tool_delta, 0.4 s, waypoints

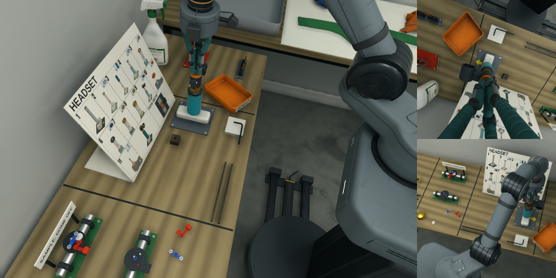R 11 562 667, 0 100 0, 74 0 -67, 7. Base. Camera 792, 7 81 59, 100 -8 0

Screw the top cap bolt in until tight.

R500499500500499601493 B500500500
